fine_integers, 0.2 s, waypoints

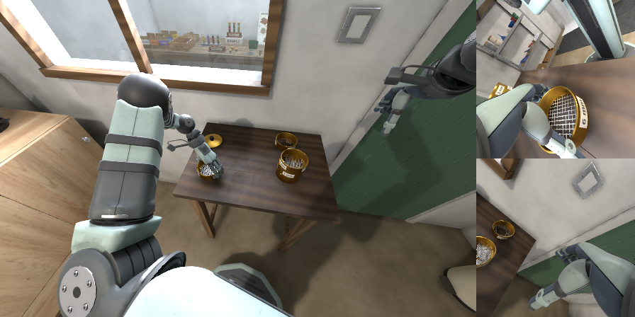R 550 -156 329, 0 0 -100, 100 0 0, 81, tips 13 -10 103, 18 89 104, 3 90 105, -11 90 102. L 434 302 25, 0 0 -100, 26 97 0, 81, tips 13 27 93, 18 -99 99, 3 -95 102, -10 -96 99. Camera 125 32 557, 59 26 -76, 40 -92 0
55043,-15636,32906,-22210,-22214,35,8060,1252,-1033,10330,1775,8897,10428,330,8961,10529,-1055,8988,10218,43405,30179,2465,4118,31110,66,8060,1277,2717,9270,1816,-9853,9900,330,-9541,10217,-1036,-9582,9882

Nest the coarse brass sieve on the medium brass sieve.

55053,-15620,32907,-22213,-22216,22,8060,1251,-1032,10330,1776,8897,10428,329,8961,10529,-1056,8988,10219,43424,30193,2487,4112,31114,50,8060,1272,2743,9245,1806,-10023,9763,330,-9041,10517,-1036,-9082,10182
